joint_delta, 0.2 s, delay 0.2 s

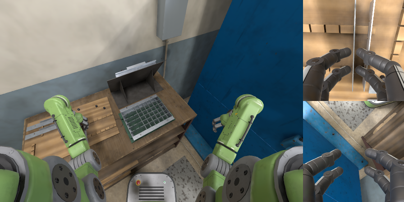R joints 35 -16 57 75 110 159 -2, 384 -410 107, 0 0 -100, 22 97 0, 40, tips 18 -28 146, 18 28 147, -18 28 147, -18 -28 147. L joints 36 -3 39 77 119 148 20, 410 447 65, -1 0 -100, -44 90 0, 7, tips 19 12 146, 18 -12 146, -18 -12 147, -18 12 147. Torso joints 790. Base. Head 0 53. Camera 97 9 769, 60 0 -80, 0 -100 1

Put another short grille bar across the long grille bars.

R500500500500500500500501t500500500i500500500m500500500r500500500 L500516442514551436552499t500500500i500500500m500501500r500500499 B500500500
